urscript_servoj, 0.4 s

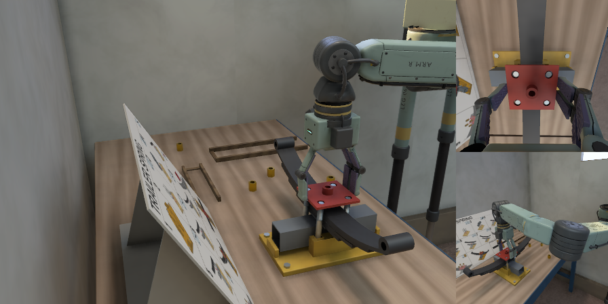R joints -66 102 84 97 78 93 75, 726 145 126, 2 1 -100, -96 29 -1, 87. Torso joints 620. Base. Camera 1268 666 515, -49 -78 -39, -84 54 -3
servoj([-1.1527, 1.7856, 1.4718, 1.6988, 1.3591, 1.6302, 1.3003])
rq_move(70)
set_torso([0.620])
set_base([0.000, 0.000, 0.0000])

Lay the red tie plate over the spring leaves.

servoj([-1.1532, 1.7736, 1.4843, 1.7057, 1.3725, 1.6182, 1.2972])
rq_move(94)
set_base([0.000, 0.000, -0.0001])
